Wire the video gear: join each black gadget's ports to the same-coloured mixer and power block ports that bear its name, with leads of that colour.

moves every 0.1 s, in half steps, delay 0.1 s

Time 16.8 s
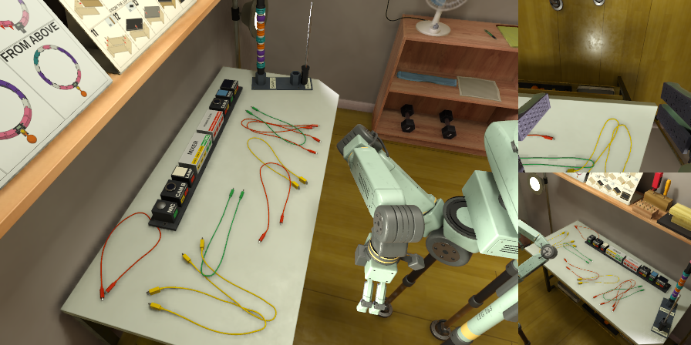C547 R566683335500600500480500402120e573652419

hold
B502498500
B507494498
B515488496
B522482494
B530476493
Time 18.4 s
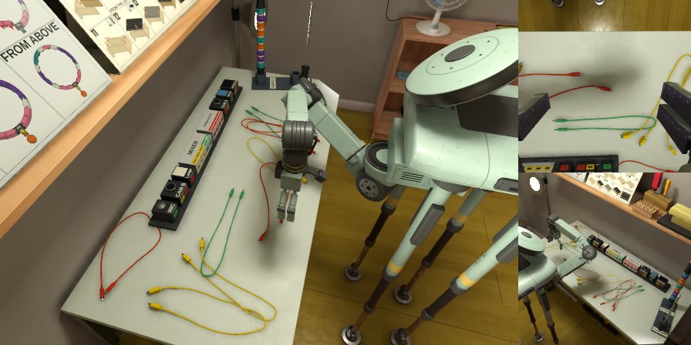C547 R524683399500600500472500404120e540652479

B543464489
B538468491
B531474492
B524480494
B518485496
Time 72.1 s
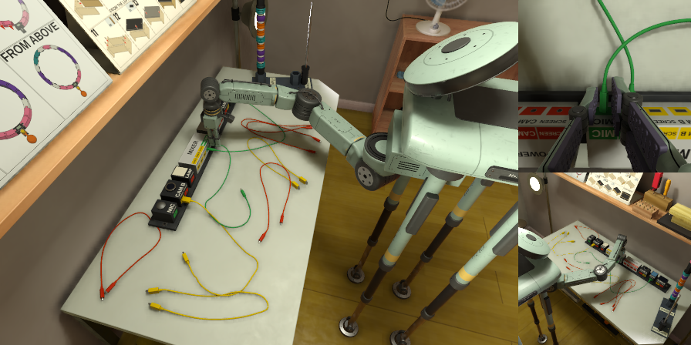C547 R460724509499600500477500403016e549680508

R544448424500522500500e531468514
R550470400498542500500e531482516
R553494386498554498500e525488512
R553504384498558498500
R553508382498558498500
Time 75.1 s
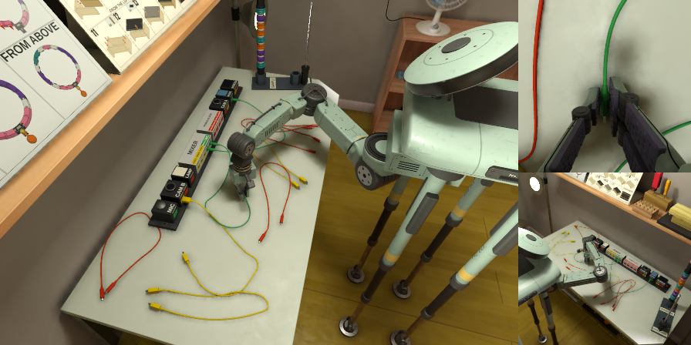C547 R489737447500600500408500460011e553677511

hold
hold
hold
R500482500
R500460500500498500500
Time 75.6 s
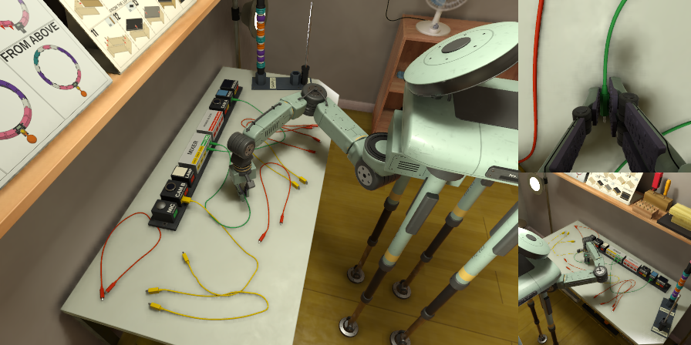C547 R489737447500600500408500460010e554677511

R492432497500488500500
R479412492500476500500
R450414480500458500500e459466461
R423430466500444500500e435474443
R398458456500436500500e416492426
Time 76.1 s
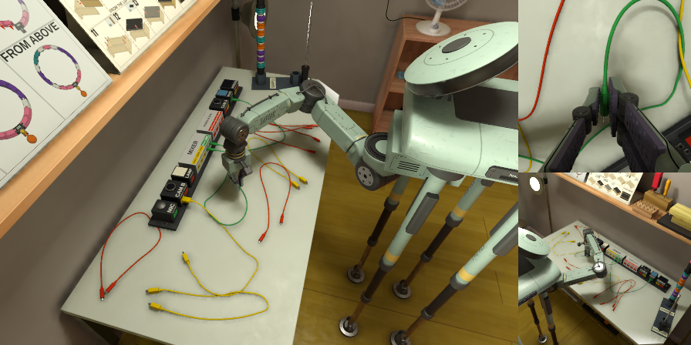C547 R482718444500600500419499441010e550671507

R388486450500436500500e414506418
R384502447500434502500
R387512444502436502500
R401528441502448504500
R415542438500462504500
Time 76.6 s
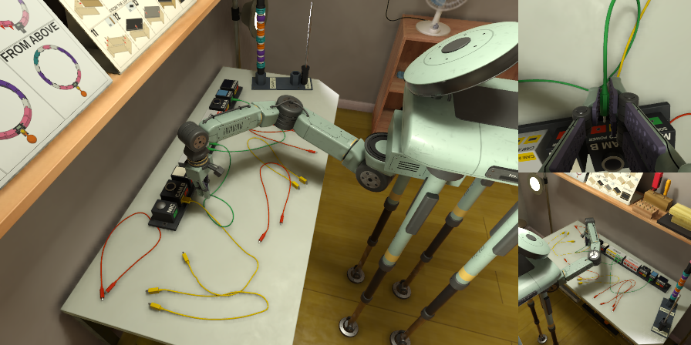C547 R454715431502600500464500407010e528672484

R439552442500478504500
R460552449e472522448
R477542464e483514467
R486528475
R495514488
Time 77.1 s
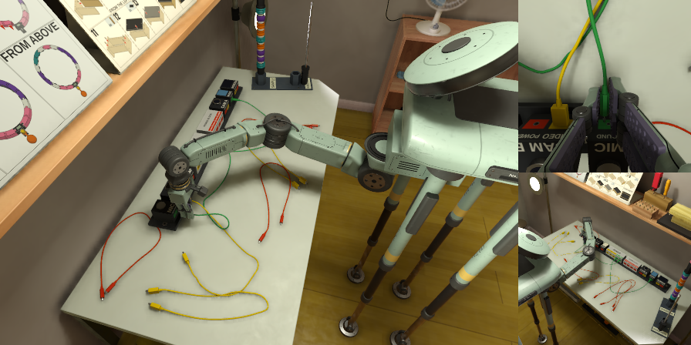C547 R442726419500600500477500403010e518678467

hold
R500500500
hold
hold
R496502500
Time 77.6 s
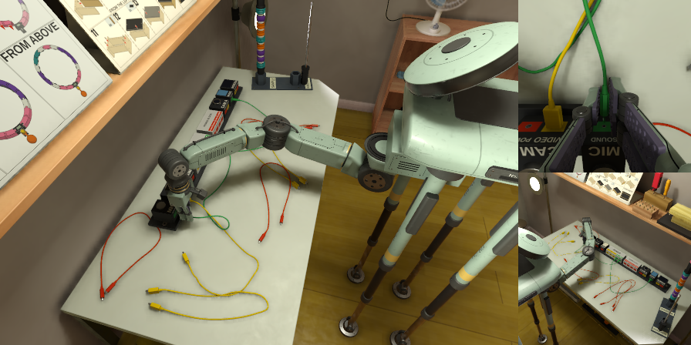C547 R442727418500600500477500403010e517679466

R492502503
R490502503
R490500503
R490500503
R488500503
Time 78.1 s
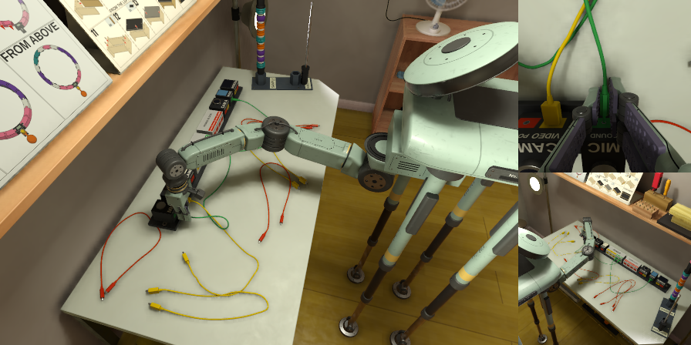C547 R440728418500600500477500403010e516679464

R486500503
R488502503
R488502503500500502500
R486502503
R484502503
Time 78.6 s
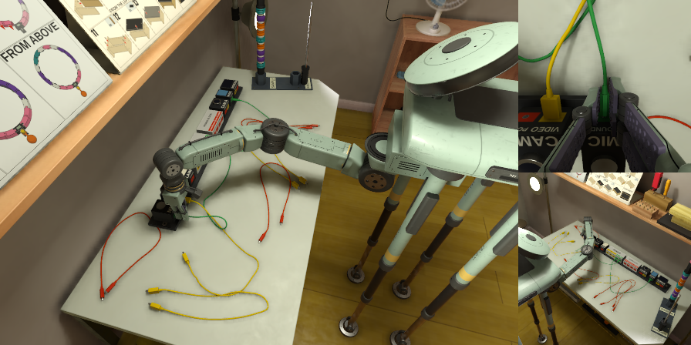C547 R437727419500600500476500403010e516679461

R484502503
R484502503
R482502505
R498502500500500500500
R498502500500500502500
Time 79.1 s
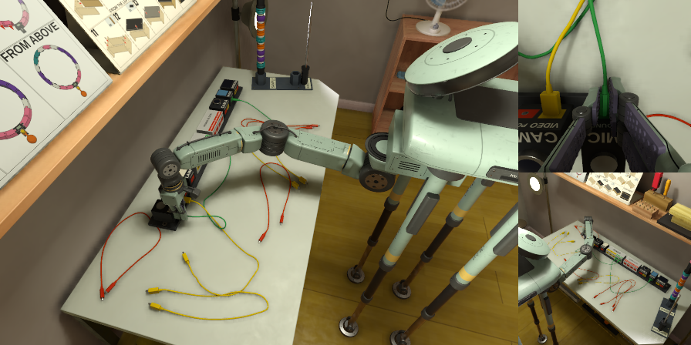C547 R437727419501600500477501403010e515680460

hold
hold
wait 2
R502502500500502502500
R504502500
hold
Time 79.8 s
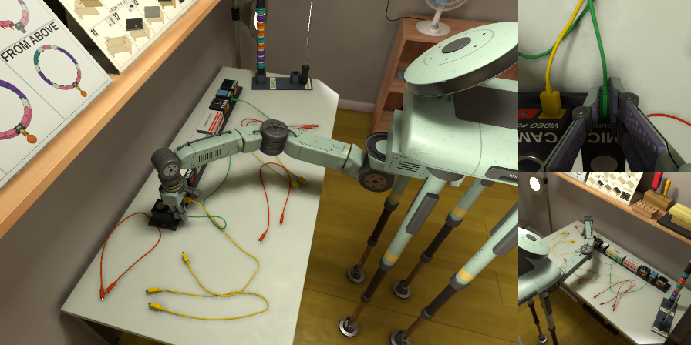C547 R437727419500600500476500403010e515680461

R504500500
hold
hold
R500500500500500500500
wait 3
R500500500500500500510
R500500500500500500506
hold
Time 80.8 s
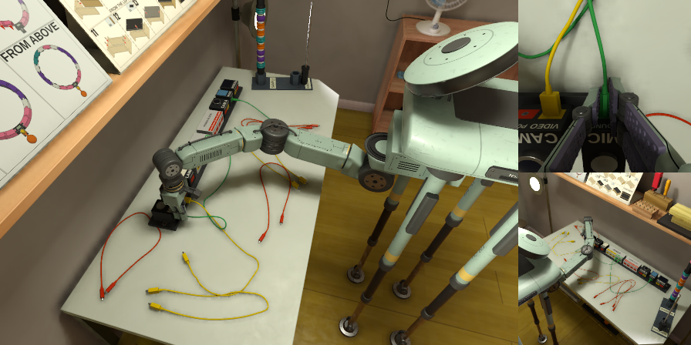C547 R437727419499600501476500403011e515680462

hold
R504492500
R508474499
R517454489496502500500
R527434464490508501500
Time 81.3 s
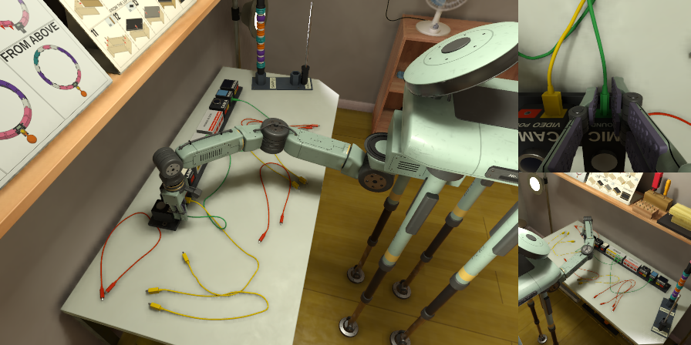C547 R437725419499600501476500403016e516679462

R535438433479522508520e512480525
R538472397459544517500e521506559
R537514383446558526500e527542584
R532544395446558528500
R526550418458546525500
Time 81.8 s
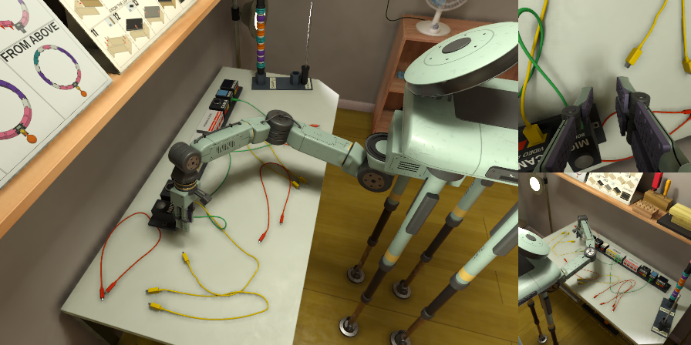C547 R446717399484596477453472416032e520679473

R518546444475526516500
R510534469488508507500
R503520488
hold
hold
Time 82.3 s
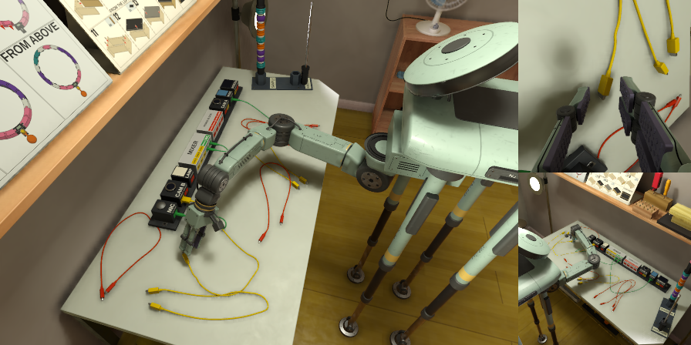C547 R450726387466587464442451435036e523689481

R499514488500524498484
R496528476500548496500e486486473
R498538472500546498500e483486467
R498536480500530500500
R499526492500514500500
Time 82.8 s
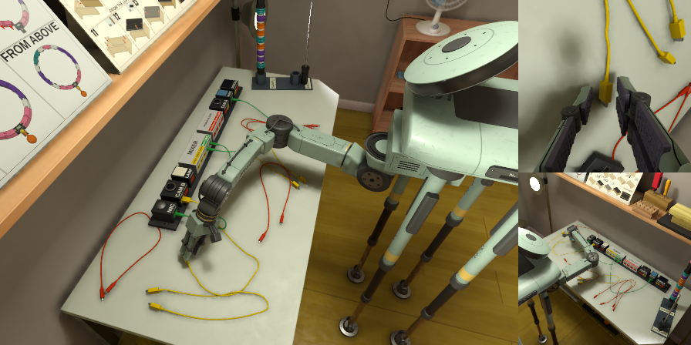C547 R449731383460587473428451451025e521687476

R498510498
R494502494
R487500491
R483502489500500498500
R485504491502500496500
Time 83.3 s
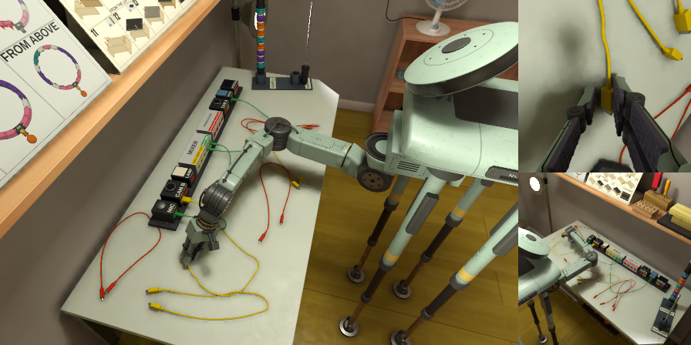C547 R448734381458587475425451456020e519687474

R485504491505500492500
R487506493509500487500
R490508495514500477500
R492506497519500466500
R494506494523500460500
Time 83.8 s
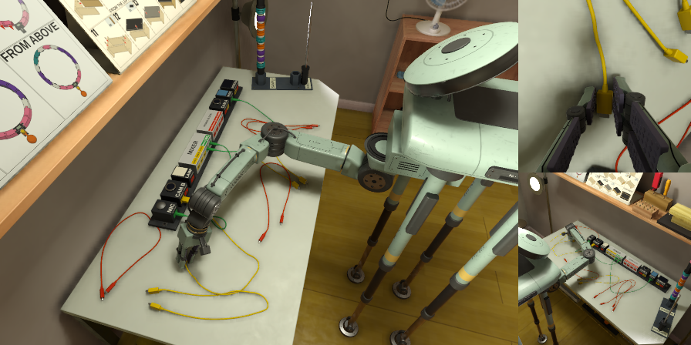C547 R444735379471594483419466452020e514686460

R494506494523500462500
R496506496520500468500
R498504498516500475500
R498504500509500485500
R498502500504500496480
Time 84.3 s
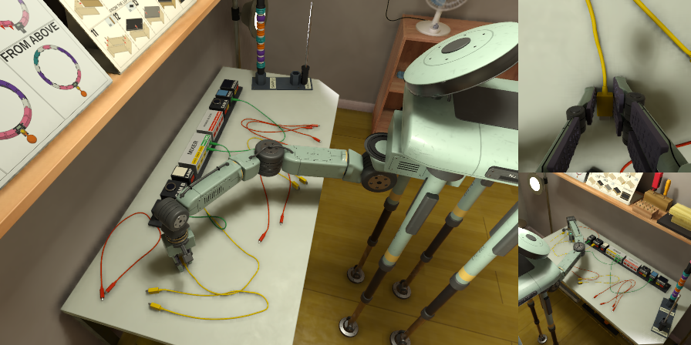C547 R443736378498600498414497449020e511685439

hold
hold
R500502500
hold
hold
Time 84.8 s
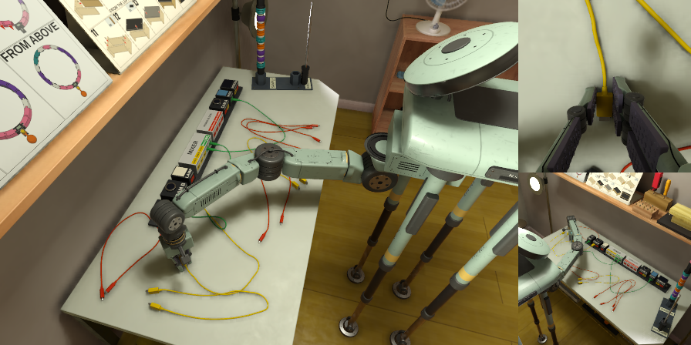C547 R443737378500600500414500449019e511685437

hold
hold
R501486510
R504468522e504478522
R505442540500496500500e509464537
R508424558500490500500e510460547
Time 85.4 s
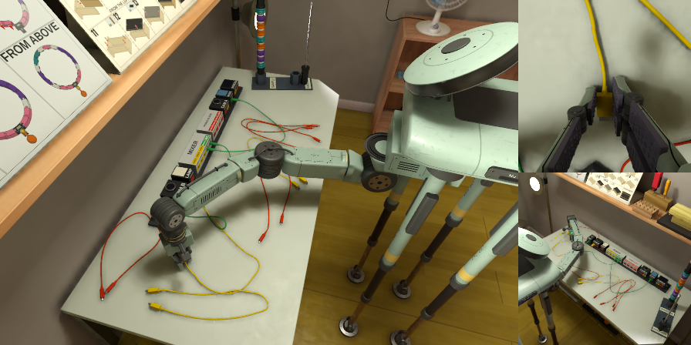C547 R443734380500600500414500449018e511683439

R510418581500480500500e513460565
R515428597500472498500e518468577
R519448613500468498500e523476591
R521470621500468498500e530486598
R522488625500468500500e534494600
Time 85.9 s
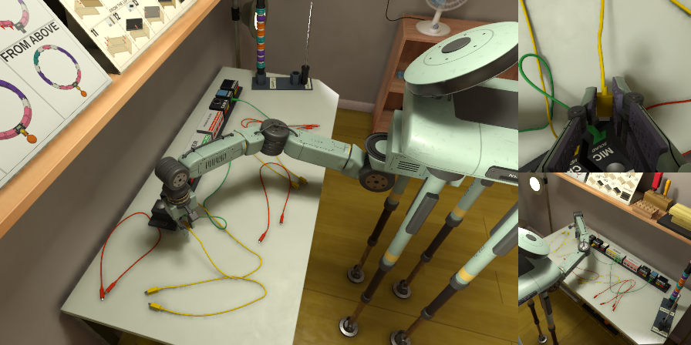C547 R446716402499600499425499434018e515674457

R524496625500468500500e540504599
R524500629502466500500e543506593
R524502629502466498500e547508585
R524500627500468498500e548504577
R524500629500468498500
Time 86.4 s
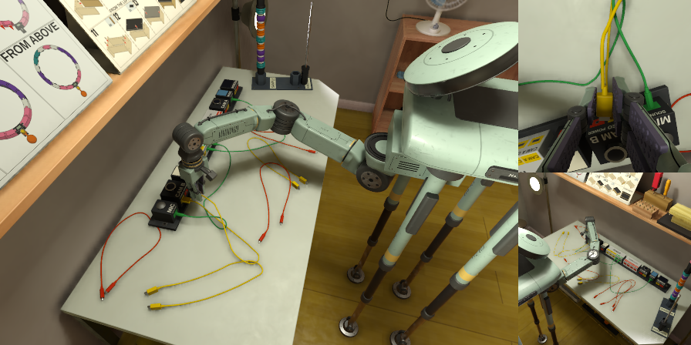C547 R452714434499600500448499415018e526674483

R522504627500468500500
R517510621502468500500e550490554
R509524614502474500500e548486544
R500536606502484500500e533504534
R494548585500492500500e520522525
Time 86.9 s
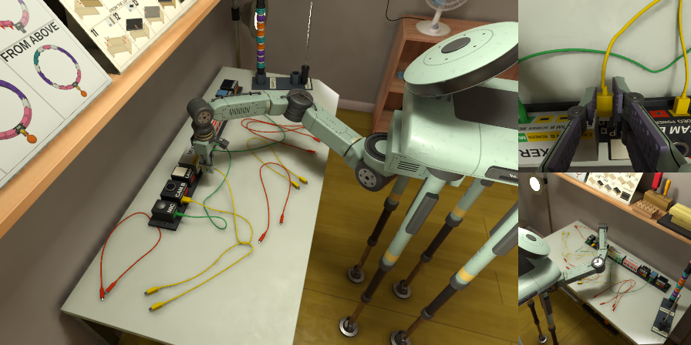C547 R457717467500600500473500404018e540674499

R493550569
R497538542
R500526526
R501512512
hold
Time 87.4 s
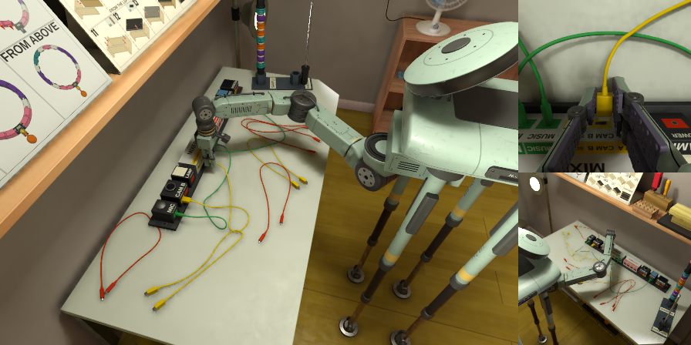C547 R457727482500600500476500403018e543679504

hold
hold
hold
R496500500
R492500501500500502500
R488500503
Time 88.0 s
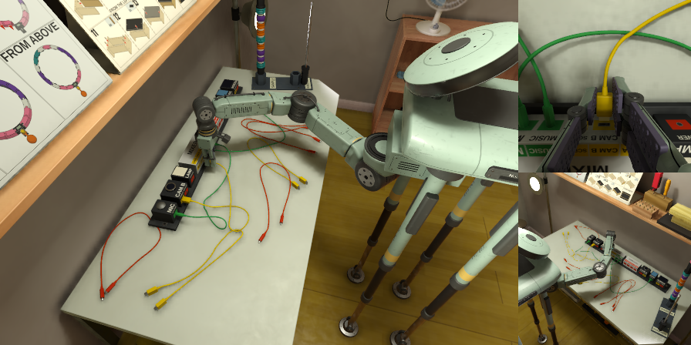C547 R456727483500600500476500403018e543680504

R488500503
R490500503
R490498501
R488498503502500502500
R486498503
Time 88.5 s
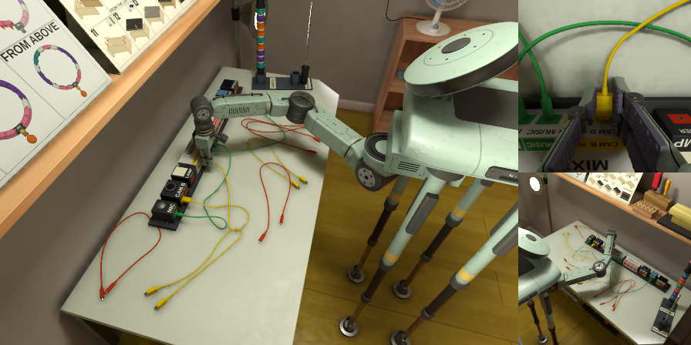C547 R454728483500600500476500403018e542680502

R486498503
R484498503
R484498503
R482500503500500504500
R478500506
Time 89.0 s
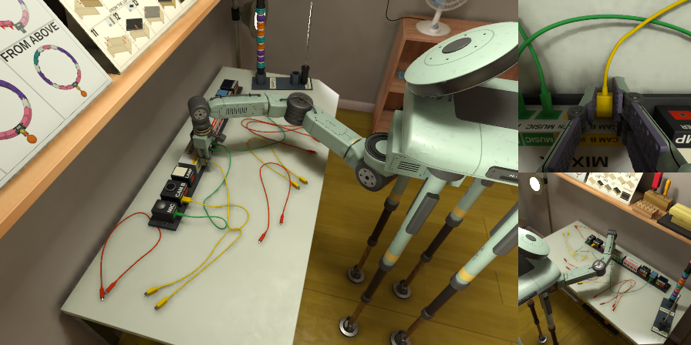C547 R453727484501600500477500403018e539680500

R474500506
R498502500500502502500
R498502500500502504500
hold
R496502500500500502500
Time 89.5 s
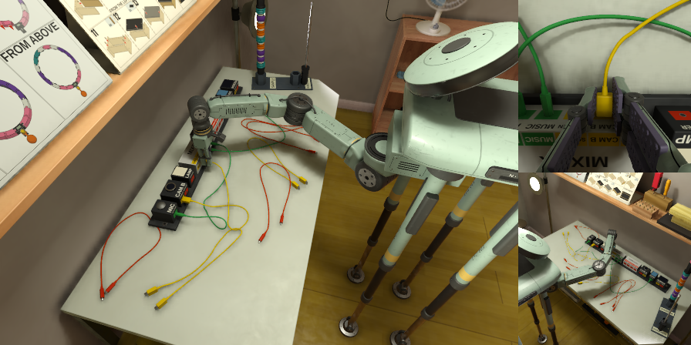C547 R453727484501600500477500403018e540680501

hold
hold
R500498498500502504500
R504498498
R504498498500500502500
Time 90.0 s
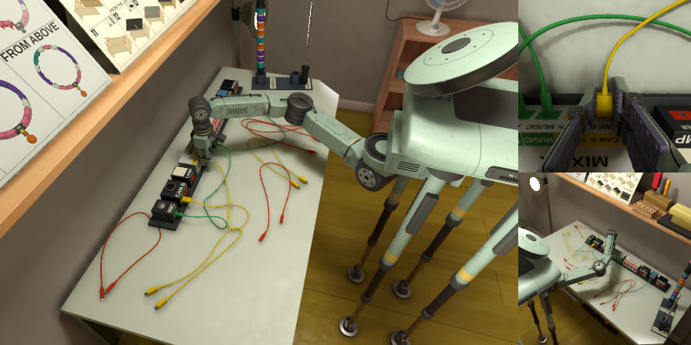C547 R453728484499600500476500403018e540680501

hold
hold
R500498500500500500500
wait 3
R502500500500500500510
R502500500500500500504
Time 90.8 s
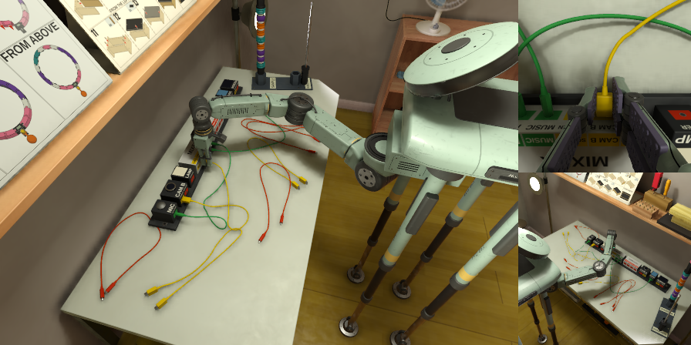C547 R453728484499600500476500403018e541681502

hold
R500500500
R502492500
R506476498
R517456489
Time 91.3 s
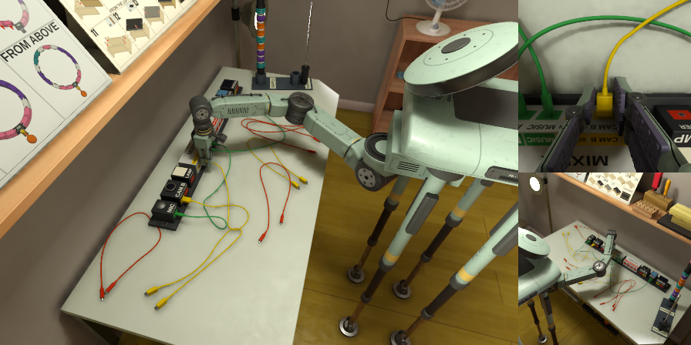C547 R453726484499600500476500403022e541680502

R532436471500498498500
R546432446500490500507e517464507
R558452417500474500500e521472510
R566476397500458500500e519482511
R570494388500448498500e516474505
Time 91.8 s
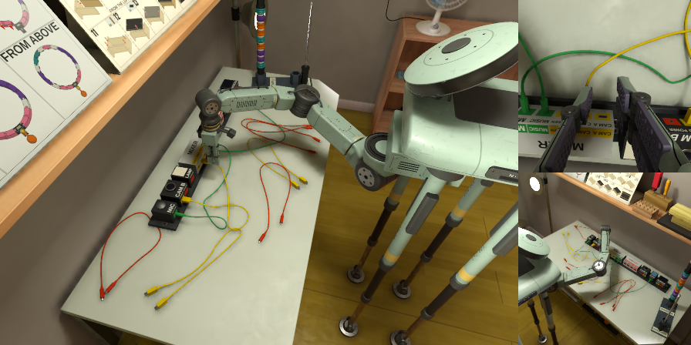C547 R464713470499600501488501401029e545674504

R571504384500444498500e510474499
R571508384500442498500e500490496
R569508384498442498500e487500489
R567508385498442498500e479504484
R569508384500442500500e470504476
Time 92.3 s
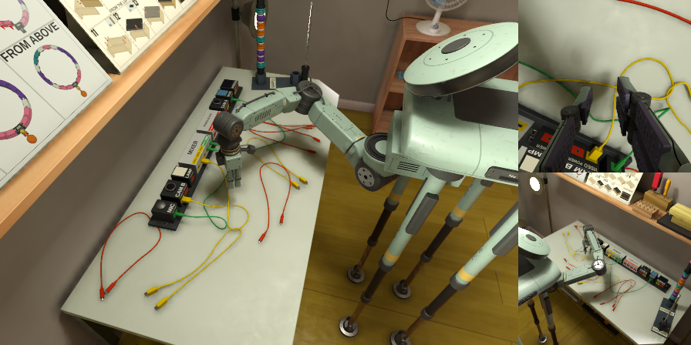C547 R483714439499600501541501409029e545670502

R569508382500442500500e464504471
R568508387500444498500e457504461
R566510391498446498500e454506455
R562518395498450498500e454508453
R553530412498462498500
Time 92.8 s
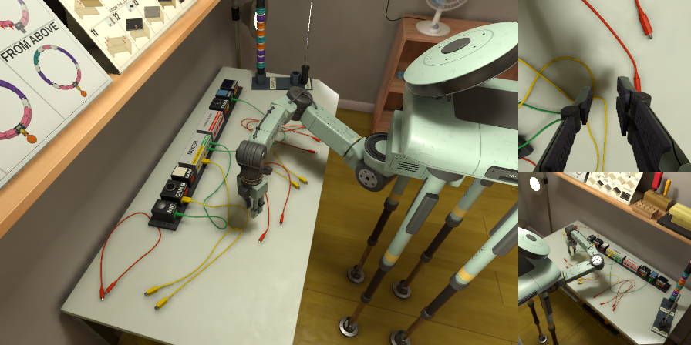C547 R499716412498600501577502436029e537670495

R539538435500476498500
R519538466500488500500
R505530490
R500518500
hold
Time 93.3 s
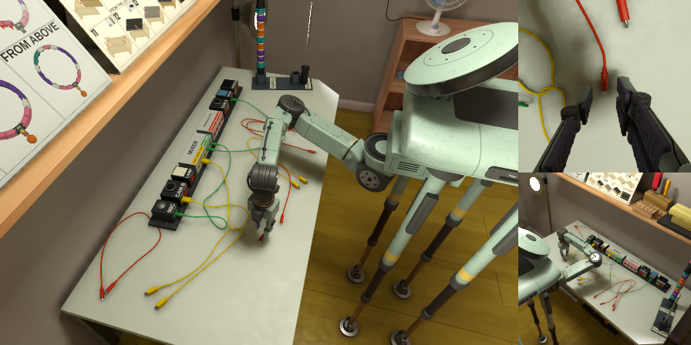C547 R506725401498600501586502449029e530673487

hold
R502510504500500498492
R505524508
R505542510
R505550510498500498500e505524514
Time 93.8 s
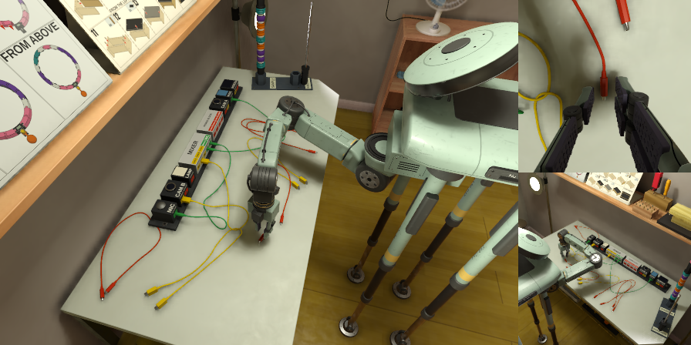C547 R506728402499600500586501449022e530675488

R504544506e505518512
R502532504
R502516500
hold
R500500500
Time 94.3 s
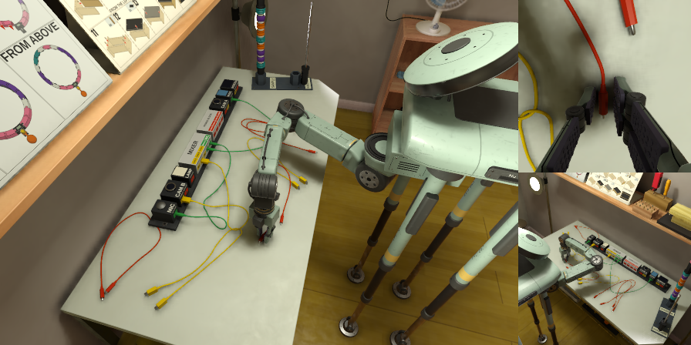C547 R507737403500600499586500449021e531680491

R500500500500500500478
hold
hold
hold
hold
hold
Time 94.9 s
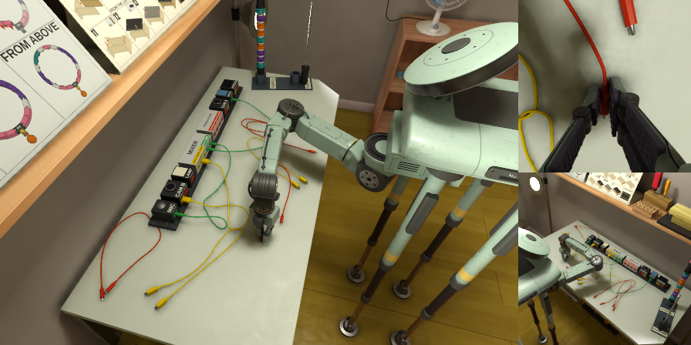C547 R507737403500600499586500449011e531680491

hold
hold
R500480500
R498456502
R495426512500506500500
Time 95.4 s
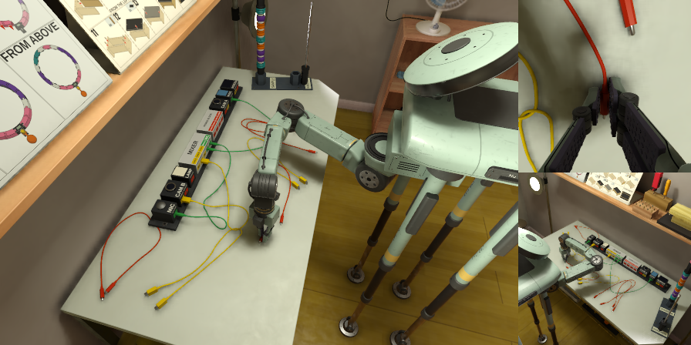C547 R507735403500600499586500449010e531679491

R492406529502512500500e523450512
R481412568502522500500
R470436603500532500500
R464468627500540500500
R462490637500542500500e575504564
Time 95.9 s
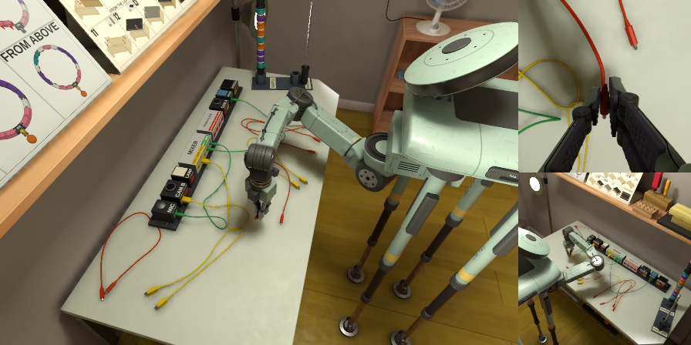C547 R503716416499600500577500437010e539671498

R460500637502542500500e575504558
R460502635502540500500e574484545
R460502637502540500500e571474535
R460500637502540500500e562482529
R460500637500540500500e546498523
